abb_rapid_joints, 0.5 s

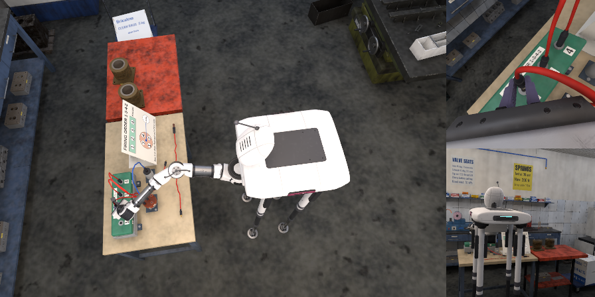R joints 13 105 -116 58 73 -73 90, 1003 45 207, 52 -44 -73, -64 -77 2, 18. Torso joints 683. Base. Camera 352 579 2018, -2 -42 -91, -99 12 -3
MoveAbsJ [13.4,104.5,-116.2,58.2,72.5,-72.6,89.6], vmax, fine, tool0;
g_MoveTo 18.3;
Set_torso [683.4];
Set_base [0.0,0.0,0.0];

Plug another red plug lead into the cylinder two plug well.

MoveAbsJ [13.4,104.1,-116.3,58.2,72.3,-72.4,89.9], vmax, fine, tool0;
g_MoveTo 0.0;
Set_base [0.1,0.0,0.0];
